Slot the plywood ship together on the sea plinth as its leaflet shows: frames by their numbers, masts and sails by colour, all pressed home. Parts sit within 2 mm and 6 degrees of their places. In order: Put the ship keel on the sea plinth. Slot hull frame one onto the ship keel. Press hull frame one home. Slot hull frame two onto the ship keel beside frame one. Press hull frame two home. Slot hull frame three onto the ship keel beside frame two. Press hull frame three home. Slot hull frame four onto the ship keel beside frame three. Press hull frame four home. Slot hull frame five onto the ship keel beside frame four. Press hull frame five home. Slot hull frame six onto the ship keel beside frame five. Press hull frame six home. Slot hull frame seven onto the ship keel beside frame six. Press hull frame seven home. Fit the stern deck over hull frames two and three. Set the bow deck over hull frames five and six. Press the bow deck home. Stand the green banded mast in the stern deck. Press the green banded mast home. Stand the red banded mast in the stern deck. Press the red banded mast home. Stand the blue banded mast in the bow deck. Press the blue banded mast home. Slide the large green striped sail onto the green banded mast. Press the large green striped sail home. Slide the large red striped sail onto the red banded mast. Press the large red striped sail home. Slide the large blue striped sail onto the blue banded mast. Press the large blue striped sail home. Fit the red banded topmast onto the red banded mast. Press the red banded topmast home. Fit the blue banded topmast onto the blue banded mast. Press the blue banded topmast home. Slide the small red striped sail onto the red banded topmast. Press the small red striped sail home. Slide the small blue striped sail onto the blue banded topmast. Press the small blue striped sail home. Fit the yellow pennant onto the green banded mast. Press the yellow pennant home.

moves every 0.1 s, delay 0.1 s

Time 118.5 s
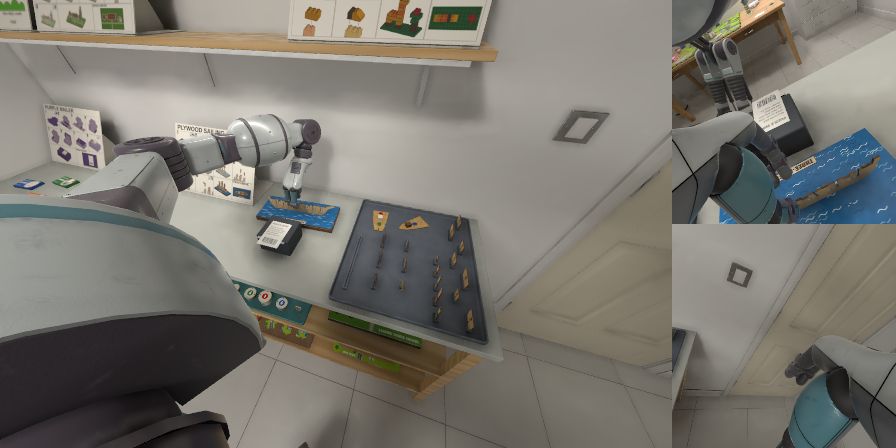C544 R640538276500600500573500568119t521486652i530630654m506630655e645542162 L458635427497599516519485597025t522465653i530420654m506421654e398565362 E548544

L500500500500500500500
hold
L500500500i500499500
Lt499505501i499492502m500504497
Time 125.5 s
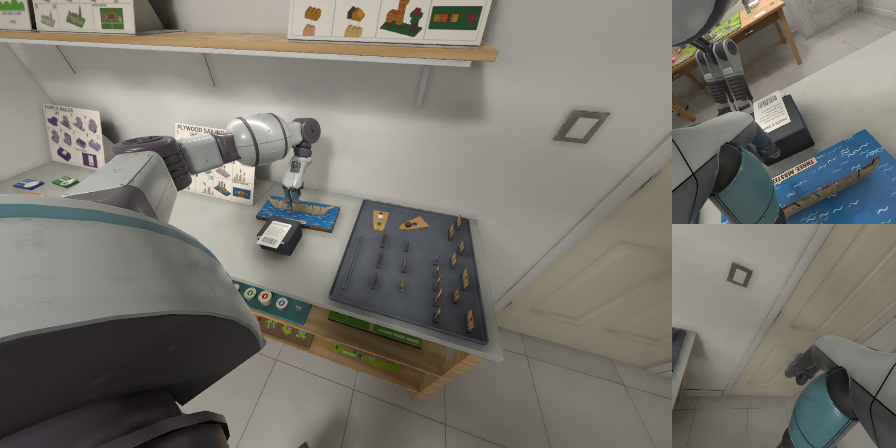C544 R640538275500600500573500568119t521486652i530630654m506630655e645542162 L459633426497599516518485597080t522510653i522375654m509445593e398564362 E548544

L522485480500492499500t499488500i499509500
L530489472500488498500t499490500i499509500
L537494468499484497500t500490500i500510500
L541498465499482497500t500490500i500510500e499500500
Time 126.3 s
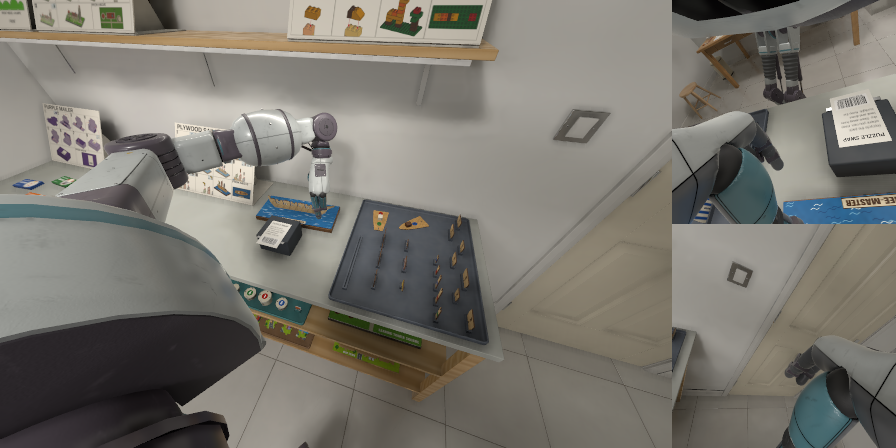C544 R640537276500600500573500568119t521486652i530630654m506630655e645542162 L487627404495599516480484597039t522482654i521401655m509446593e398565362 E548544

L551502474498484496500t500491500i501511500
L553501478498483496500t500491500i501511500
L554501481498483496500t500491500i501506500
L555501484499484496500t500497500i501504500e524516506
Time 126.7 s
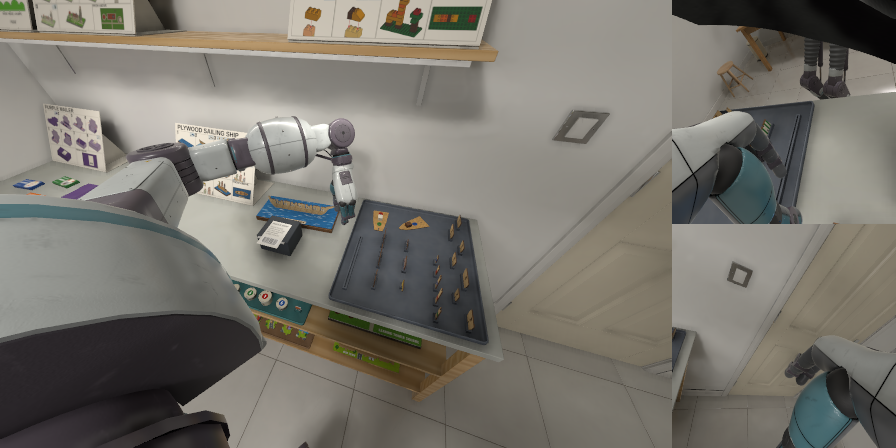C544 R640538276500600500573500568119t521486652i530630654m506630655e645542162 L508628394495599512457487589021t521471654i522415655m509446593e406573364 E548544

L555501485499484496500t500496500i500502500e526515506
L556501485498484496500t500495499i500508499m500500499e527516505
L556501485498484496500t500499500i500501500m499500500
L556501485498484496500t500499500m500500501
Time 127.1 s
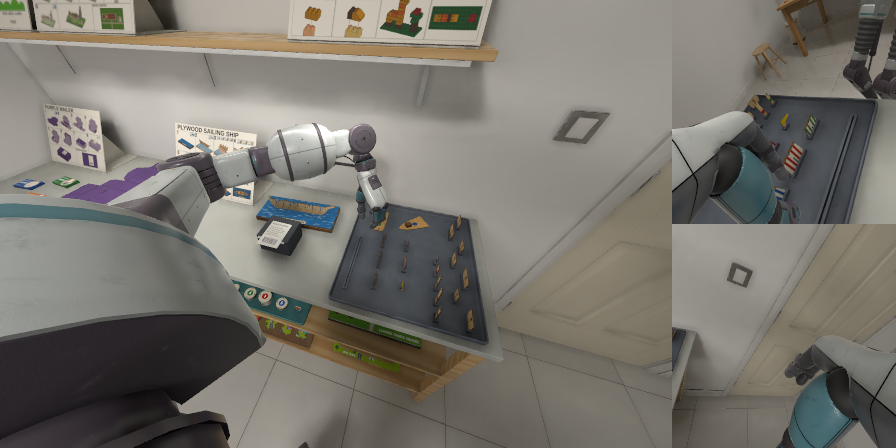C544 R640538276500600500573500568119t521486652i530630654m506630655e645542162 L531628388497600509438491578012t522466653i523421655m509446592e418579367 E548544

L555501485499484496500t500501500m500500501
L556501487498484497500
L556501489498484497500
L557501492498484496500
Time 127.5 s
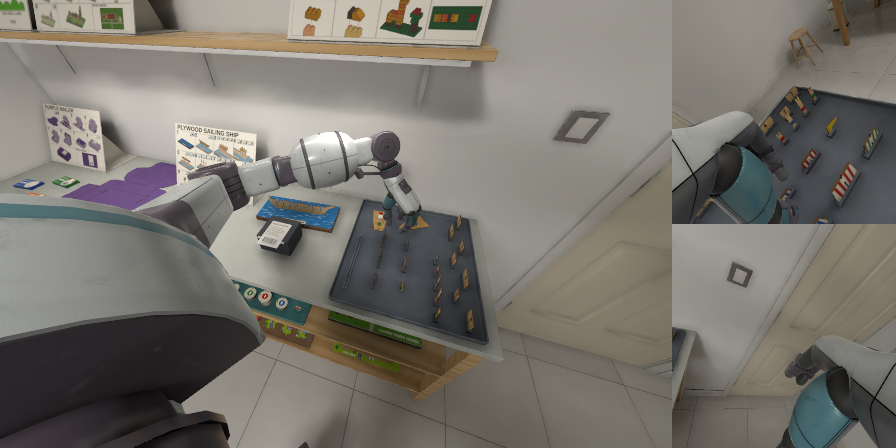C544 R640538276500600500573500568119t521486652i530630654m506630655e645542162 L553628382498600506422495562014t521466653i523418655m508446593e432586368 E548544

L557501495498483496500e536512501
L557501498498483496500e538510500
L557501502498484496500e539510499
L557500506498484496500e541509497
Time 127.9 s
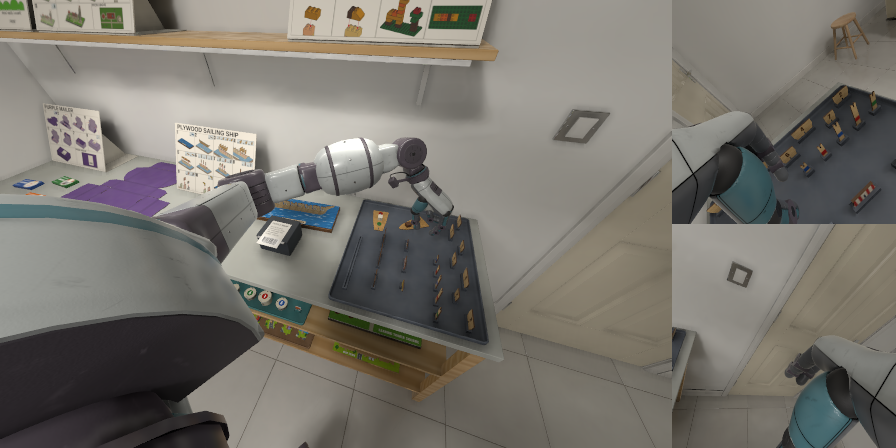C544 R640537275500600500573500568119t521486652i530630654m506630655e645542162 L576628381501600502409500542014t521466653i523418655m508446593e448591368 E548544

L556503508498484496500e542508496
L554504510498483496500
L550507510498482496500
L544511510498485497500
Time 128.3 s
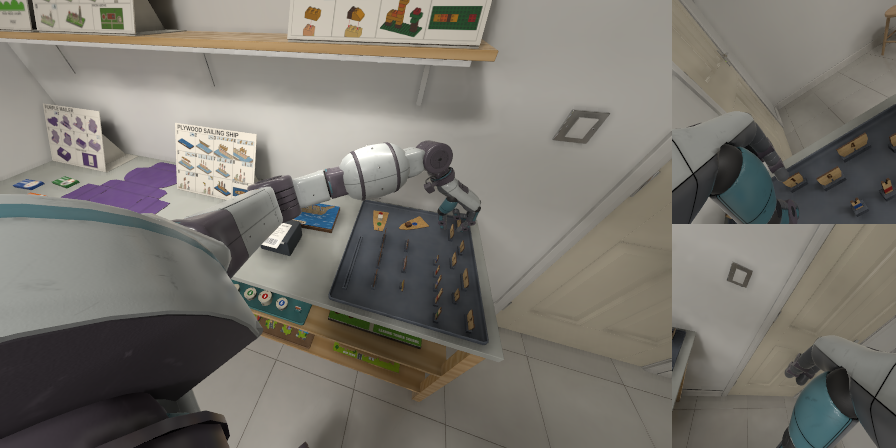C544 R640538276500600500573500568119t521486652i530630654m506630655e645542162 L596629384505600498403505523014t521466653i523418655m508446593e461593367 E548544

L535515508499490498500
L522519505500494498500
L511518502
L504512501501498499500
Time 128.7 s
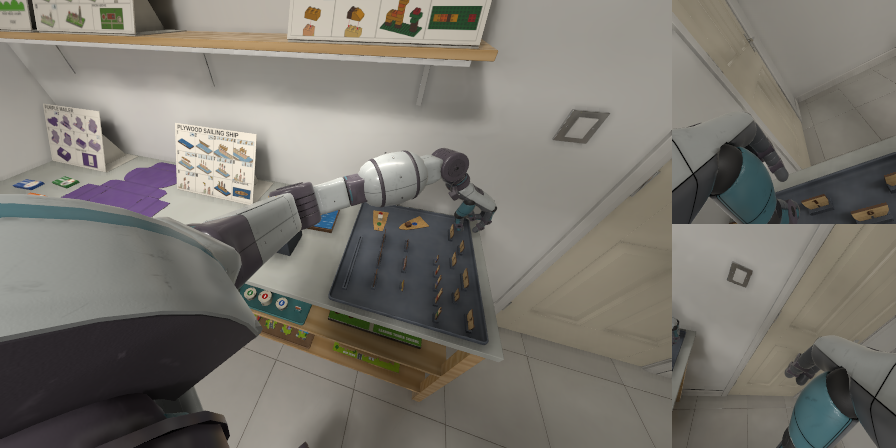C544 R640538276500600500573500568119t521486652i530630654m506630655e645542162 L611636387508600496401508507014t521466653i523418655m508446593e473597363 E548544

hold
hold
hold
hold
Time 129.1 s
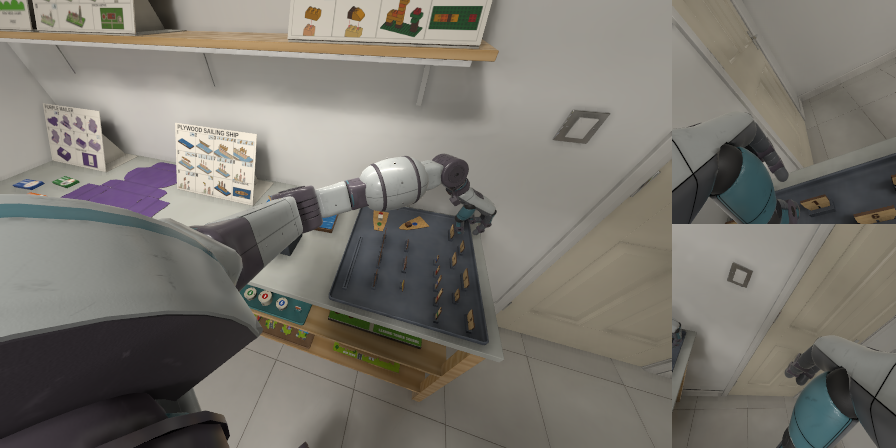C544 R640537276500600500573500568119t521486652i530630654m506630655e645542162 L612638388509600497401509505014t521466653i523418655m508446593e474597363 E548544

hold
L499508499t500496500i500504500
L498515498t500495500i500505500
L499519498t500495500i501506500
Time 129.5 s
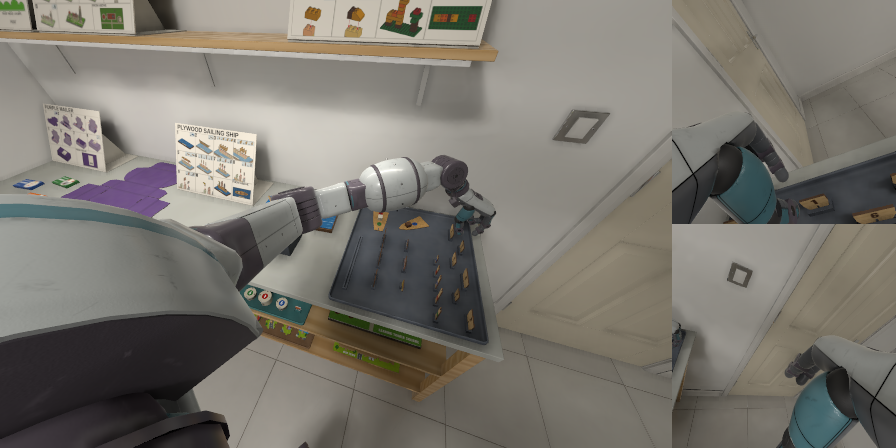C544 R640538276500600500573500568119t521486652i530630654m506630655e645542162 L611641387508600497401509506010t522463653i523421655m508446593e473599362 E548544

L500516499t500496500i501506500
L500516499t500496500i501506500
L499514500t500496500i501506500
L500508500t500496500i501506500
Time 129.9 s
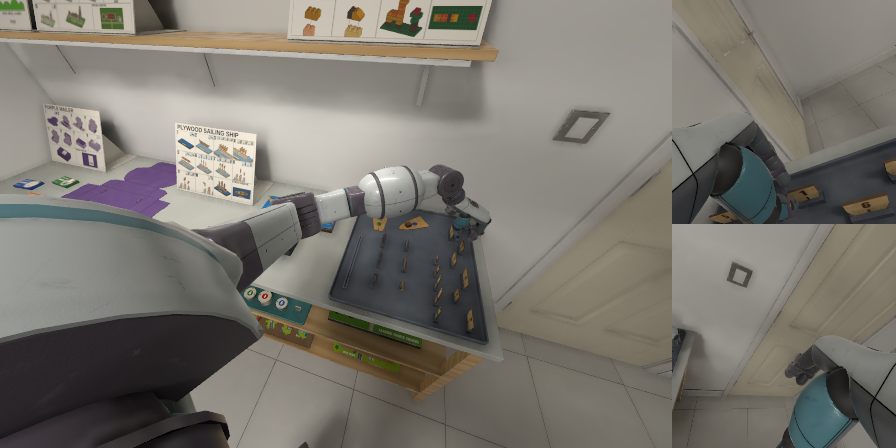C544 R640538276500600500573500568119t521486652i530630654m506630655e645542162 L611647387508600497401509506001t522458653i525428655m508446593e473601361 E548544

Lt499496500i500506500
Lt499496500i500505500
Lt500496500
Lt500495500
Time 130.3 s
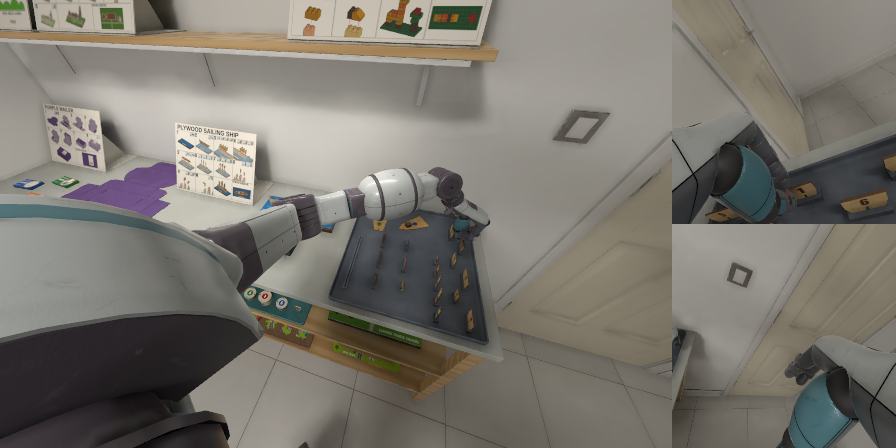C544 R640538276500600500573500568119t521486652i530630654m506630655e645542162 L611648387509600497401509506000t521454653i525434656m508446593e473602361 E548544

Lt501497499i501505499m500500499
Lt501495498i501508498m500501496
hold
Lt500493498i501508498m500500496
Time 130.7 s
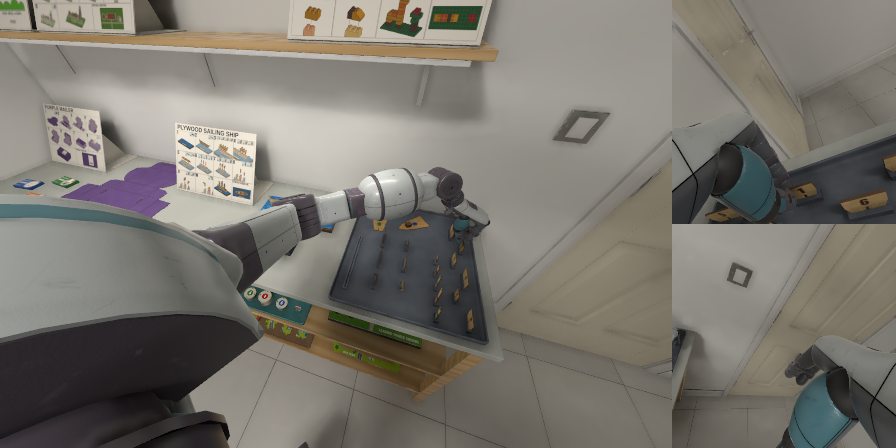C544 R640538276500600500573500568119t521486652i530630654m506630655e645542162 L611648387509600497401509506000t521455653i525436655m508446590e473602361 E548544

Lt501492498i501506498m500500496
Lm500500496
L500496500m500500496
L500491500
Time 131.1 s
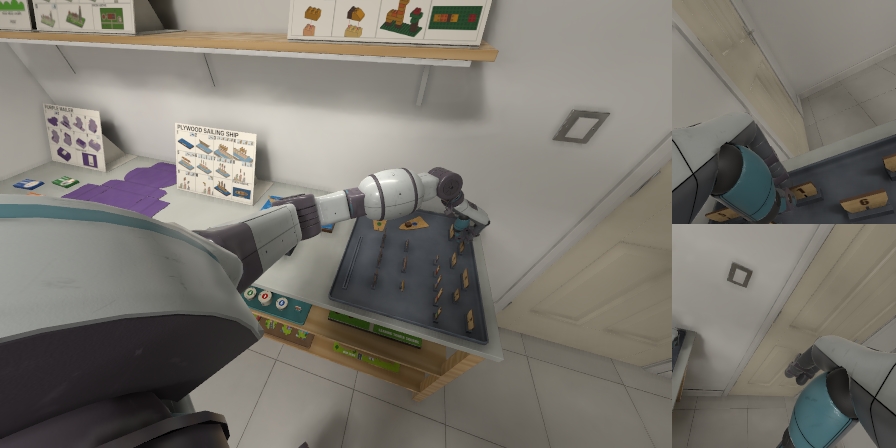C544 R640538276500600500573500568119t521486652i530630654m506630655e645542162 L611647387509600497401509506000t521454653i525435655m508446585e473602361 E548544

L500486500m500500497
L499482500e498490506
L497474500m500499497
L493465500
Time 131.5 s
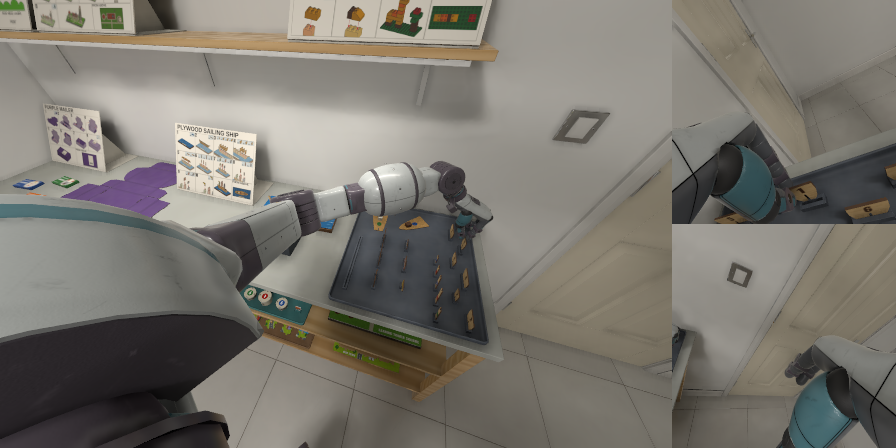C544 R640538276500600500573500568119t521486652i530630654m506630655e645542162 L611640387509600498401509506000t521454653i525435655m508446582e472598363 E548544

L484458498
L476454496
L466456495
L460461494
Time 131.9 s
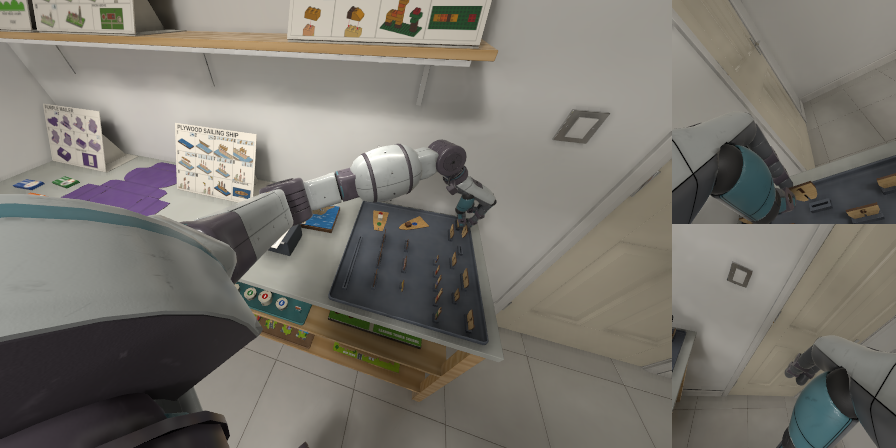C544 R640538276500600500573500568119t521486652i530630654m506630655e645542162 L602622385509600498401509505000t521454653i525435655m508445581e463592367 E548544

L454467494e457484509
L452471494e454484508
L450473494e452483505
L450475493499500501500
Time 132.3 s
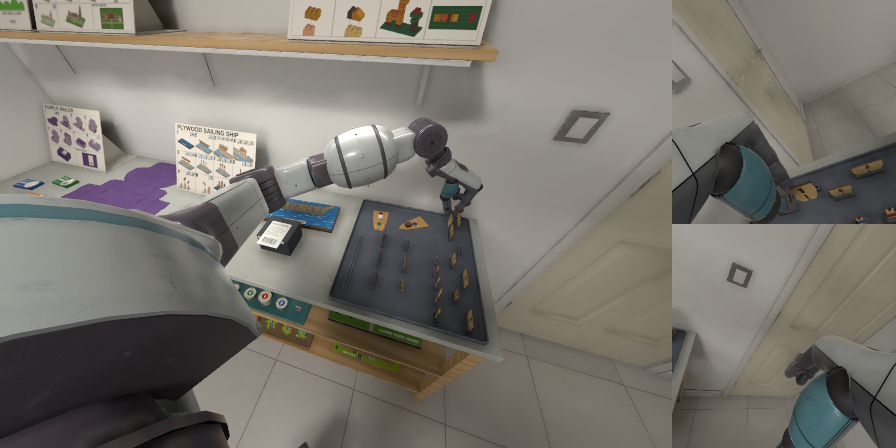C544 R640538275500600500573500568119t521486652i530630654m506630655e645542162 L583609382509600498401509505000t521454653i525435655m508445581e444586370 E548544

L449474497
L447480499
L445483503499499500500
L444487506
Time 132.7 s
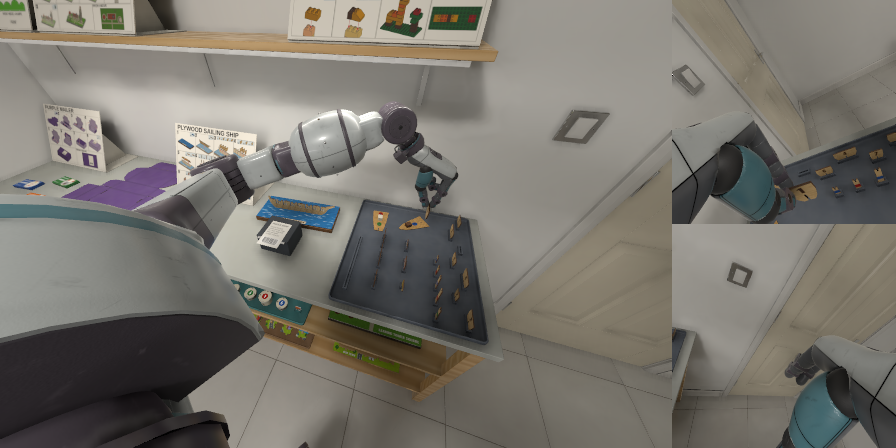C544 R640538276500600500573500568119t521486652i530630654m506630655e645542162 L561600381509600499401509505000t521454653i525435655m508445581e423578369 E548544

L444490510
L445493514
L445497516
L445499518499500501500
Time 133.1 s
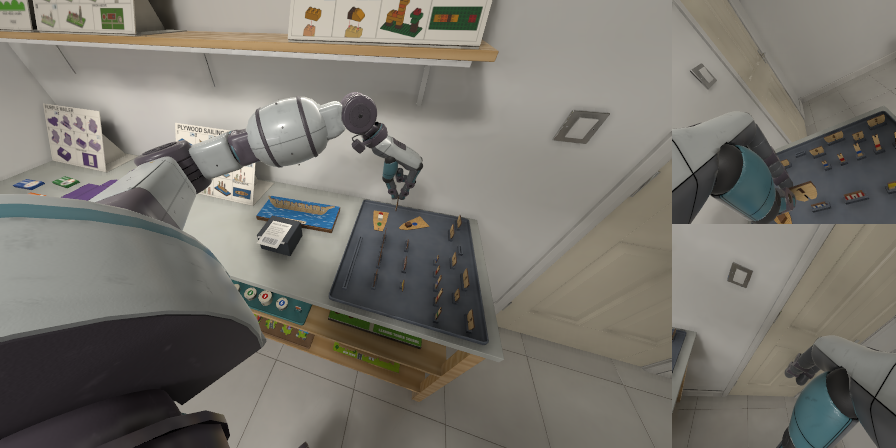C544 R640538276500600500573500568119t521486652i530630654m506630655e645542162 L539597386509600499401510504000t521454653i525435655m508445581e401567363 E548544

L445500518499499501500
L445500518
L445500518
L445499518
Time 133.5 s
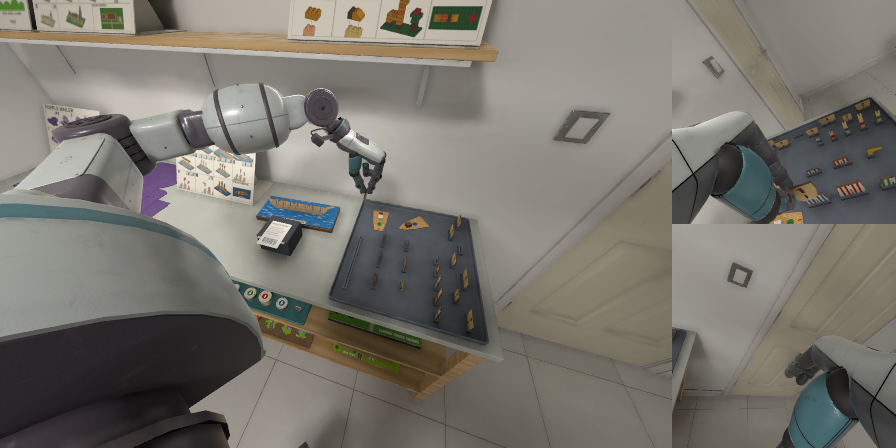C544 R640538276500600500573500568119t521486652i530630654m506630655e645542162 L516597392509600498400509503000t521454653i525435655m508445581e382547354 E548544

L446500518e470443475
L446500518500499500500e476450475
L446501520e480460476
L446502521e483469478
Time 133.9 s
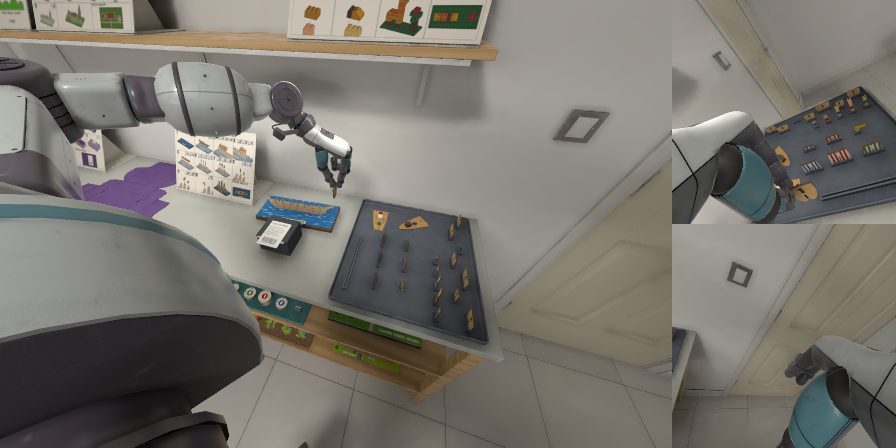C544 R640537275500600500573500568119t521486652i530630654m506630655e645542162 L493596399509600499400510503000t521454653i525435655m508445581e371525343 E548544

L448508522
L450510525
L453515528500499501500
L455518530
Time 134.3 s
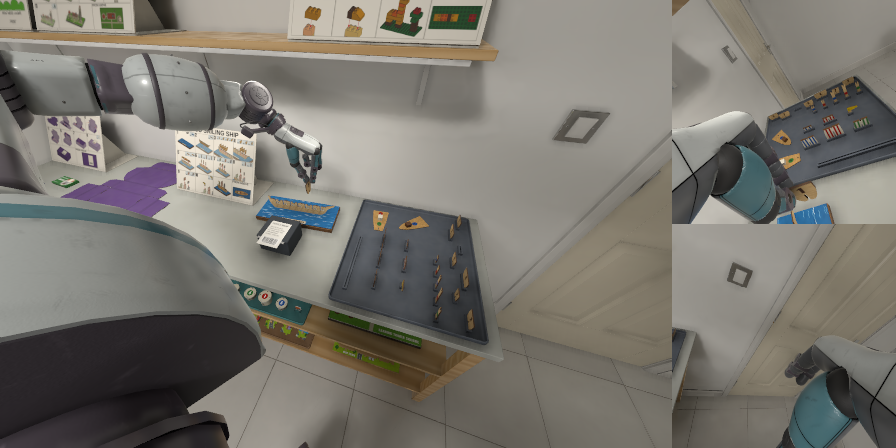C544 R640537275500600500573500568119t521486652i530630654m506630655e645542162 L472600409510600499401510502000t521454653i525435655m508445581e366519338 E548544

L459522532
L461524534
L463527534
L464527535
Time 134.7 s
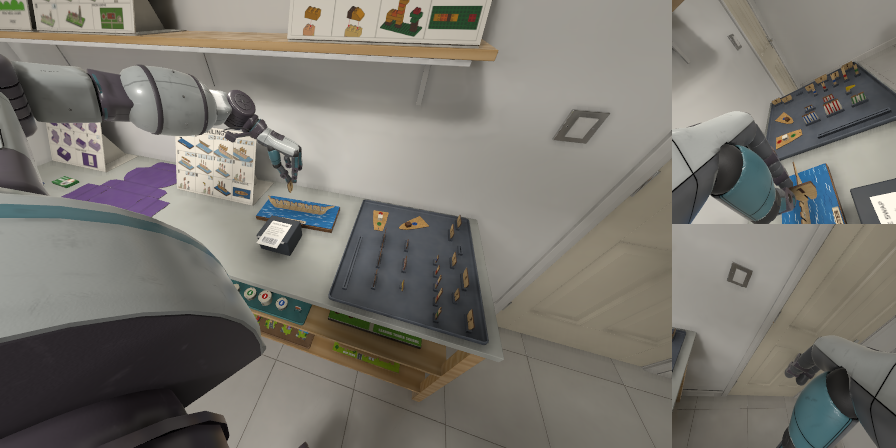C544 R640537275500600500573500568119t521486652i530630654m506630655e645542162 L456610423510600498400510502000t521454653i525435655m508445581e367524339 E548544

L465529534500499501500
L466530533
L470530529
L476529523
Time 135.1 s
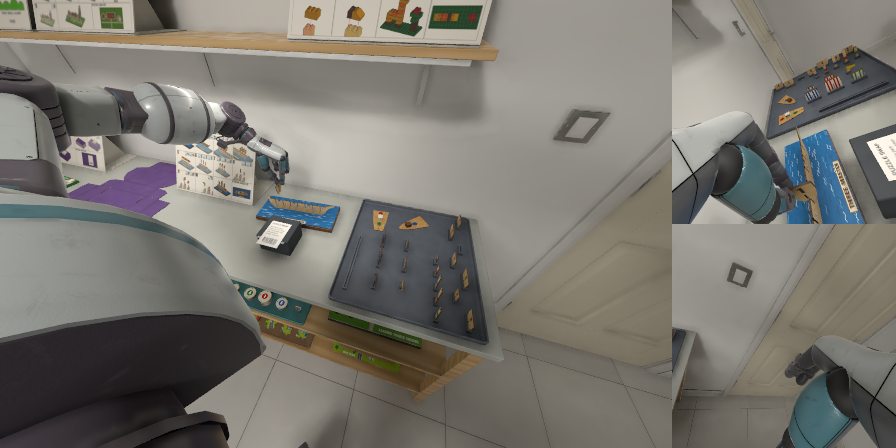C544 R640537275500600500573500568119t521486652i530630654m506630655e645542162 L442621436510599498400510501000t521454653i525435655m508445581e371533345 E548544

L485525515
L493520507
L498511502
hold
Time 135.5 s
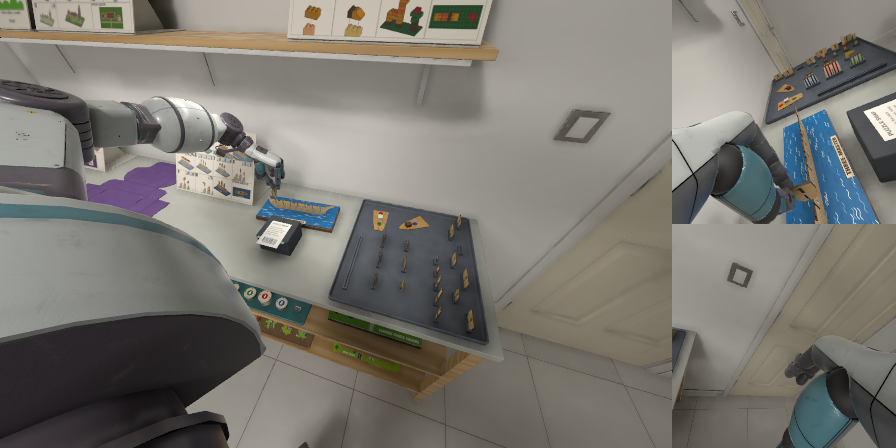C544 R640537275500600500573500568119t521486652i530630654m506630655e645542162 L437630440509600498400509501000t521454653i525435655m508445581e374538348 E548544

hold
hold
L499504499501500501500
L499506499
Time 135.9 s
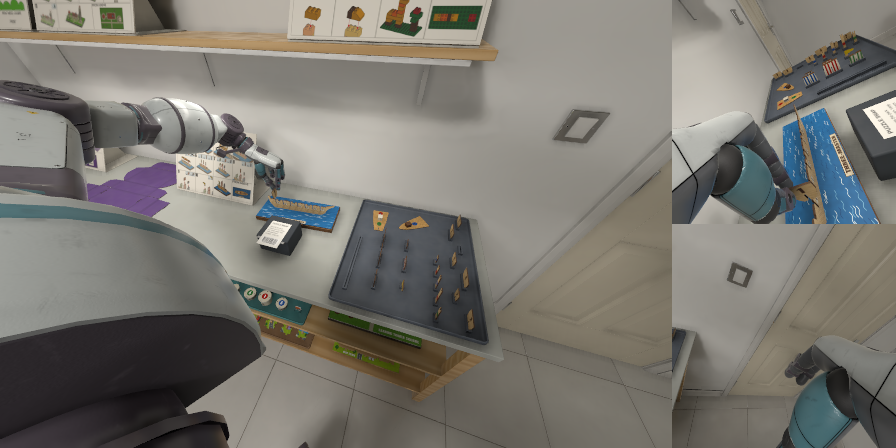C544 R640537275500600500573500568119t521486652i530630654m506630655e645542162 L437630440509600499400509501000t521454653i525435655m508445581e374538348 E548544

L499506500501499501500
L500503501
L501502500
L501502500
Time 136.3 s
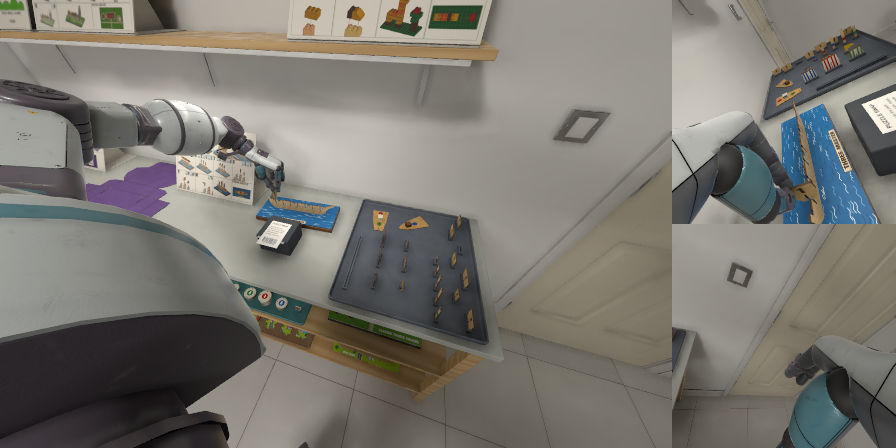C544 R640537275500600500573500568119t521486652i530630654m506630655e645542162 L437632440508600500400508500000t521454653i525435655m508445581e374538348 E548544

L500503500
L500503500
L500502500
hold
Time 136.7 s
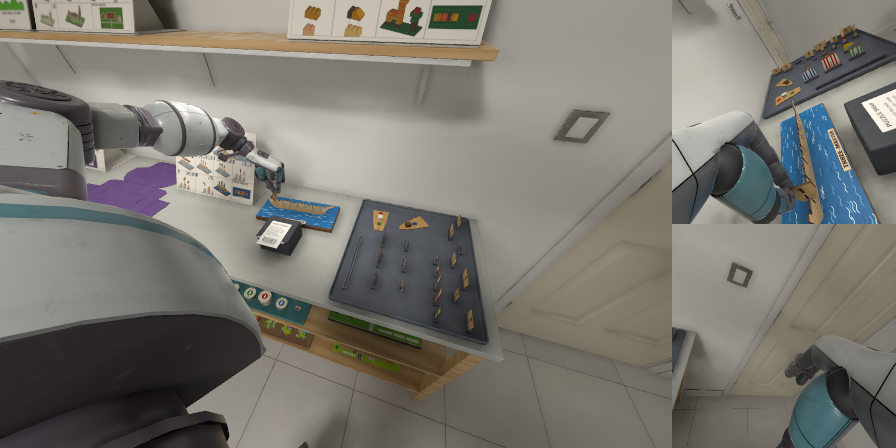C544 R640537275500600500573500568119t521486652i530630654m506630655e645542162 L437633440508600500400508500000t521454653i525435655m508445581e374538348 E548544

hold
hold
L500505500
L500509500
L500510500
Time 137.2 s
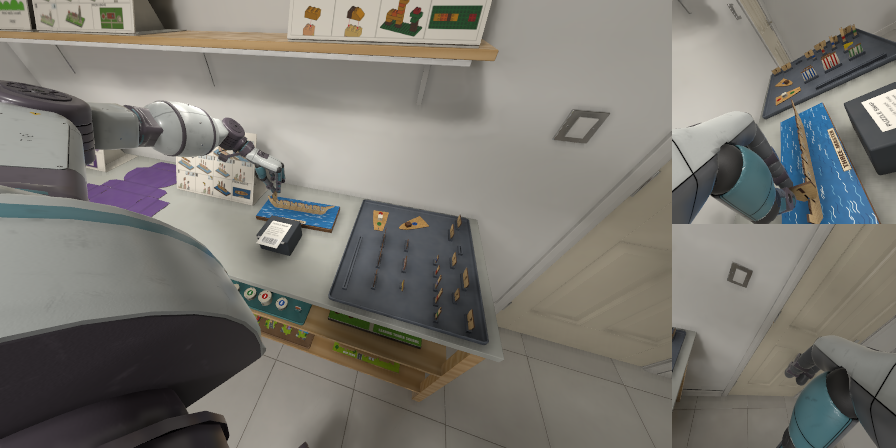C544 R640537275500600500573500568119t521486652i530630654m506630655e645542162 L437634440508600500400508500000t521454653i525435655m508445581e374539348 E548544

L501507501
L501506500
L500506500
L500506499
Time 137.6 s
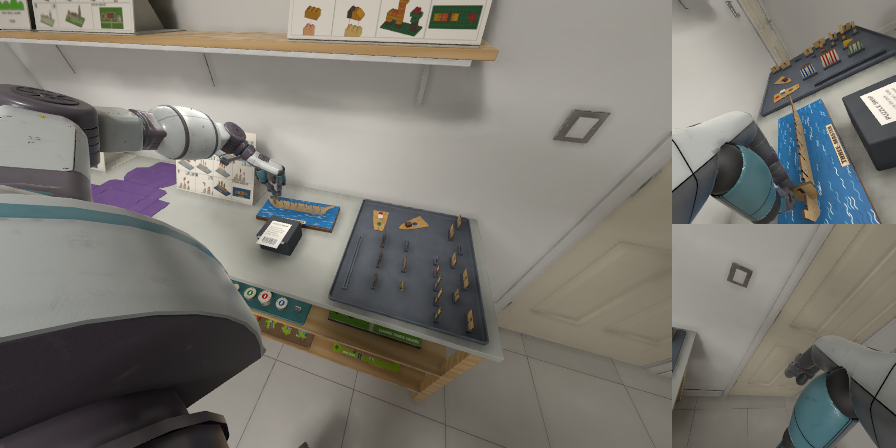C544 R640537275500600500573500568119t521486652i530630654m506630655e645542162 L437637440508600500400508500000t521454653i525435655m508445581e375540349 E548544

L500508500
L500510500
L500511500
L500507500
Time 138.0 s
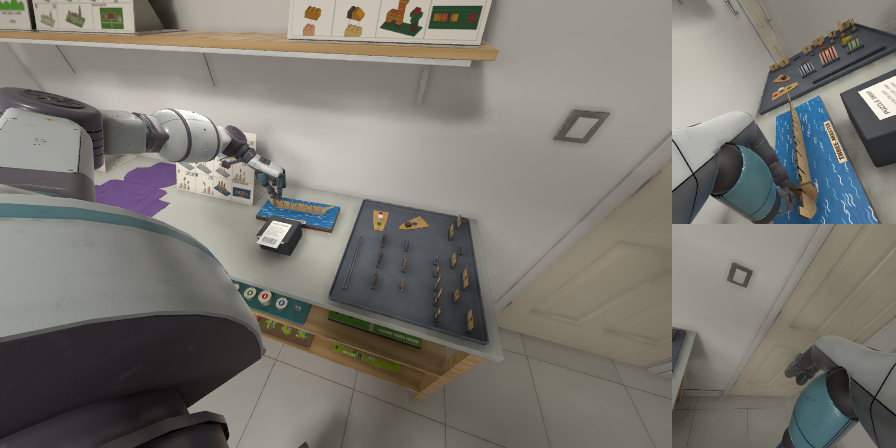C544 R640537275500600500573500568119t521486652i530630654m506630655e645542162 L437641440508600500400508500000t521454653i525435655m508445581e376542349 E548544

hold
hold
Lt501494499i500504499
Lt500498500i500502500
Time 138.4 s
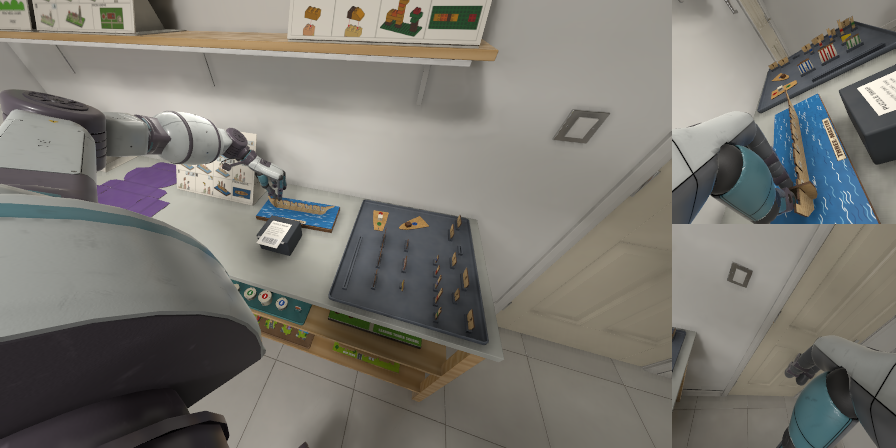C544 R640537275500600500573500568119t521486652i530630654m506630655e645542162 L437642440508600500400508500000t521454653i525435655m508445581e376542350 E548544

L500501500t500501500i500500499
Li500499500
Lt501501499
Li499495501
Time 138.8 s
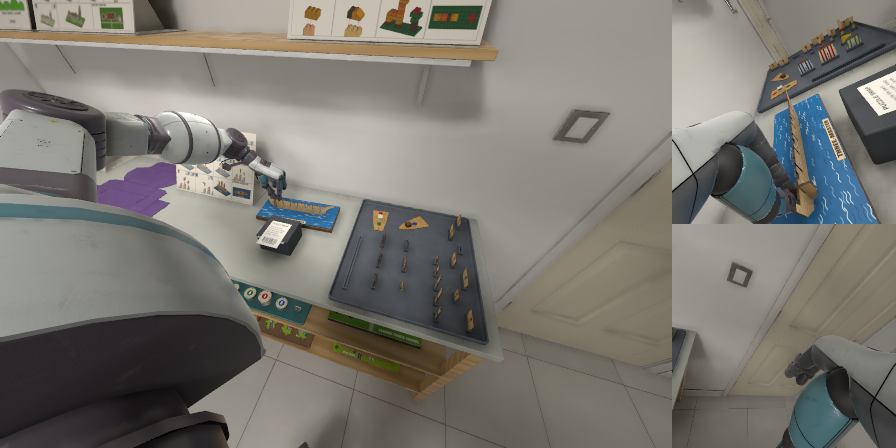C544 R640537275500600500573500568119t521486652i530630654m506630655e645542162 L437642440508600500400508500000t520456654i525436655m508445581e376542350 E548544

Lt501502500i499494500
Lt500506500i498486500m500501504
Lt501510500i498479498m500500507
Lt500510500i497480499m500500508
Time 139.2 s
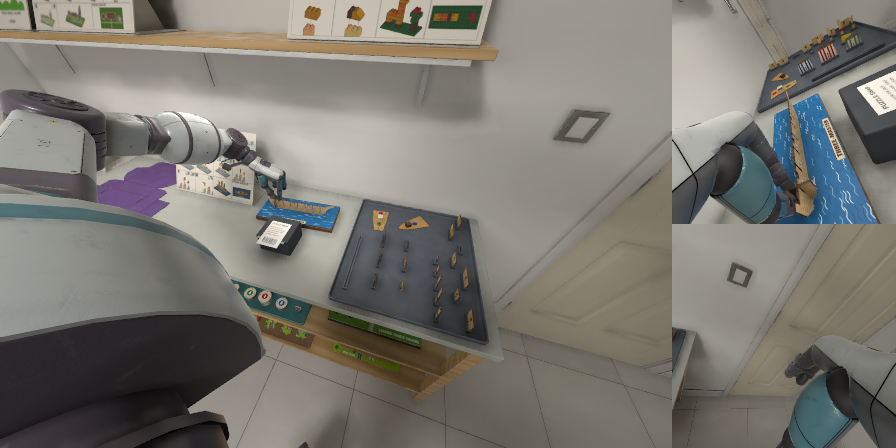C544 R640537275500600500573500568119t521486652i530630654m506630655e645542162 L437642440508600500400508500003t521460653i524429656m508446583e376542350 E548544

Lt500506500i499492500m500500503
Lt500503500i500500501m500500503
Lm500500503
L500499500i500502500
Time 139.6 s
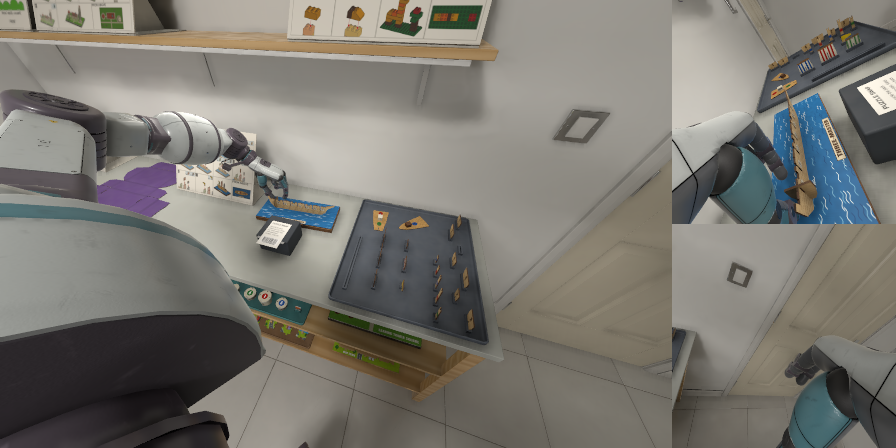C544 R640537275500600500573500568119t521486652i530630654m506630655e645542162 L437642440508600500400508500016t521468653i523417655m508446589e376542350 E548544

L500498500t501501500m500500503
L500490500
L499482499t501500500
L498478498499498501500t500499500
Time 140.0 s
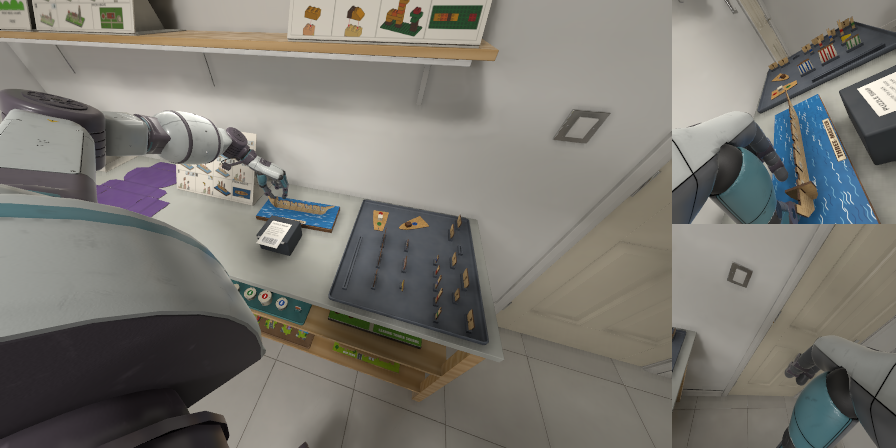C544 R640537275500600500573500568119t521486652i530630654m506630655e645542162 L437639440508600500400508500017t522469653i523418655m509446593e375540349 E548544

L497480496499494503500t500498500
L494488494499489505500t500497500
L491495492499485507500
L490500490498483507500
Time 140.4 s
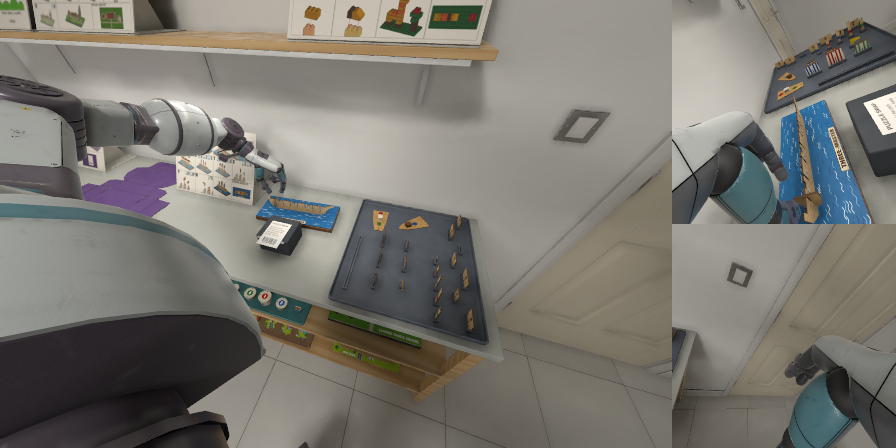C544 R640537275500600500573500568119t521486652i530630654m506630655e645542162 L435633438502600499401502489014t522466653i523418655m509446593e371532345 E548544

L491500491498483507500
L491500492499485506500
L494500494500489505500
L496504497500494503500
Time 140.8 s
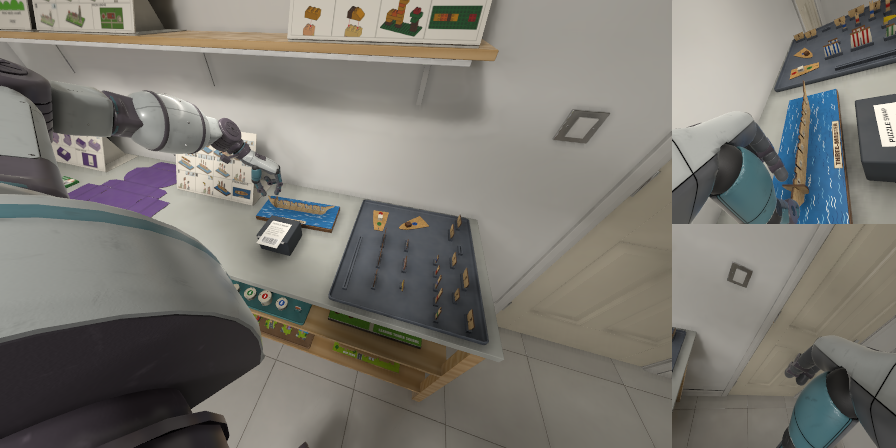C544 R640537275500600500573500568119t521486652i530630654m506630655e645542162 L431633434493600496406492467014t522466653i523418655m509446593e369524341 E548544

L498509499500497501500
L500513499
L500513500
L500512500
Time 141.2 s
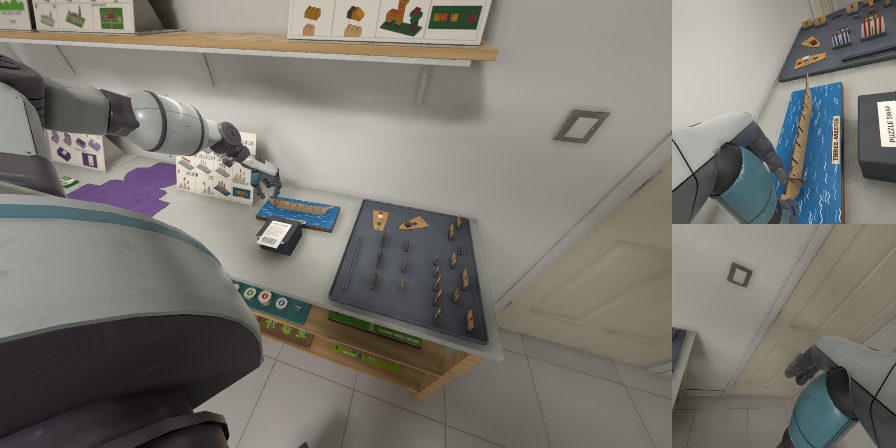C544 R640537275500600500573500568119t521486652i530630654m506630655e645542162 L430636434492600496407491463013t522466653i523418655m509446593e369524341 E548544

L499511500
L498512499
L498511500
Li499497501
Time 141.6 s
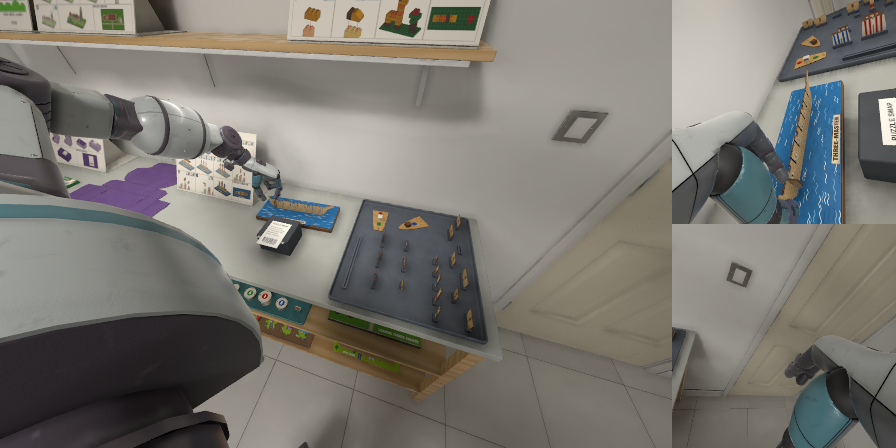C544 R640538276500600500573500568119t521486652i530630654m506630655e645542163 L431638435493600497407493463012t522466653i523420654m509446593e369526343 E548544

hold
L497509499t499501500i499495501
L497502499
L499493499i499495502
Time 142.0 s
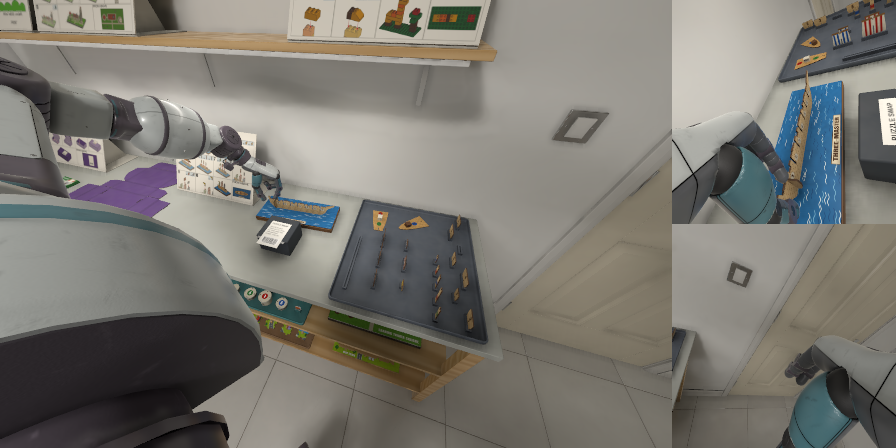C544 R640538275500600500573500568119t521486652i530630654m506630655e645542162 L430637434493600496407492463014t521466653i523419654m509446593e369525342 E548544

L509481498i499496501
L522471496500501500500i500499500
L538475491501503499500i500502499
L549485488502504498500
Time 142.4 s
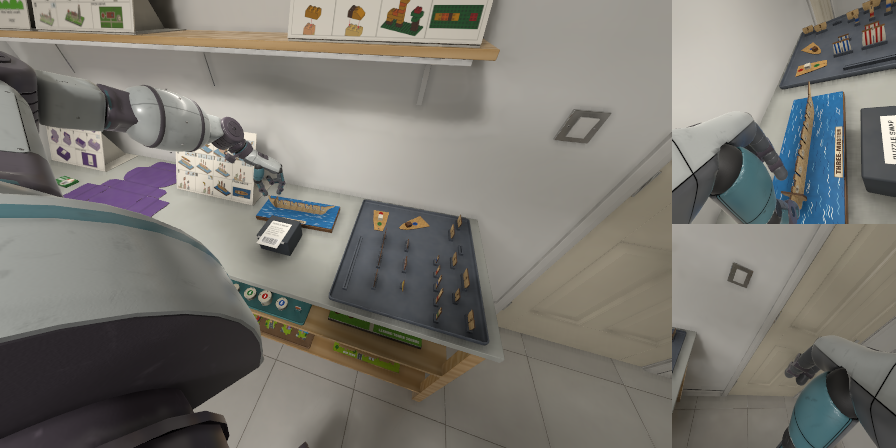C544 R640537275500600500573500568119t521486652i530630654m506630655e645542162 L439629432493600497407492465015t521467653i523416655m509446593e369522341 E548544

L554494488503504498500
L554498488503504498500
L554501487502504497500
L554500486502504497500
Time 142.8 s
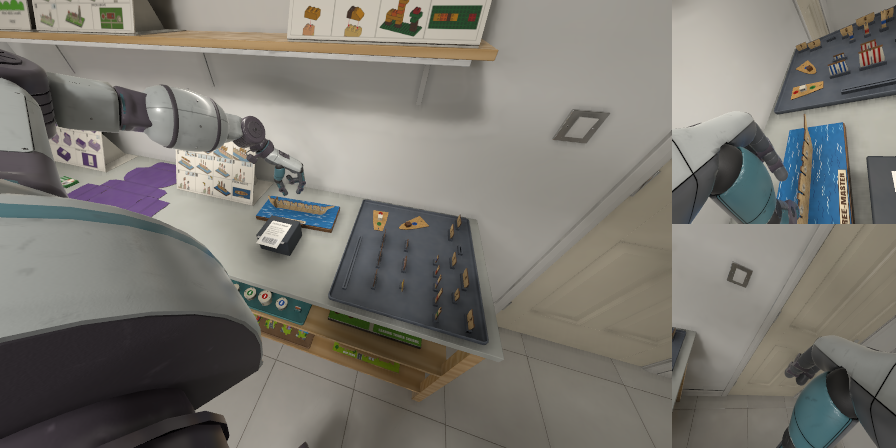C544 R640537275500600500573500568119t521486652i530630654m506630655e645542162 L461627427495600501405496470015t521467653i523417655m509446593e371526344 E548544

L554501483502504497500
L554500480503504497500
L552500477503504498500
L551500475503504498500
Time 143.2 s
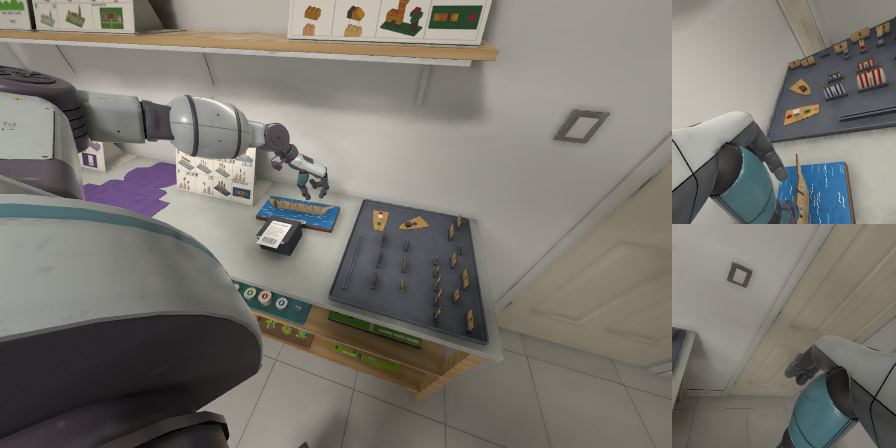C544 R640537275500600500573500568119t521486652i530630654m506630655e645542162 L483627420498600505403500475015t521467653i523417655m509446593e375535349 E548544

L549501472502503498500
L548501470502503497500
L547501469503504497500
L547501468503504498500
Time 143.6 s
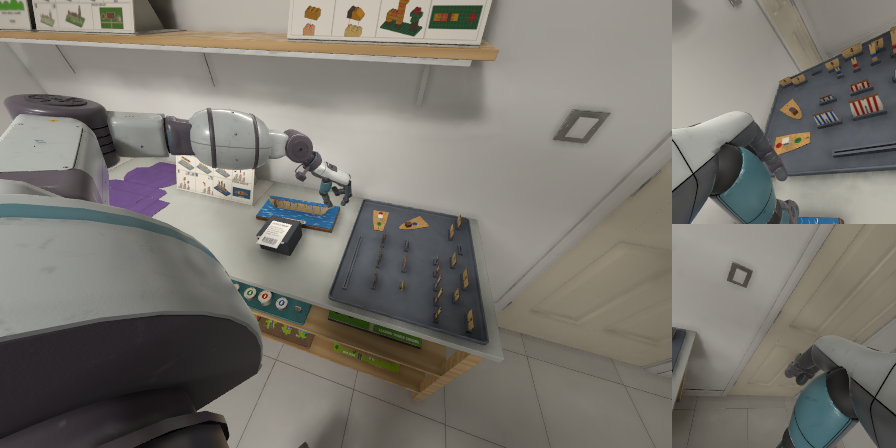C544 R640537275500600500573500568119t521486652i530630654m506630655e645542162 L504627409502600508402503480015t521467653i523417655m509446593e379546352 E548544

L546501467502504498500
L547500467502504498500
L546500467503504498500
L546501467503503498500e526534510
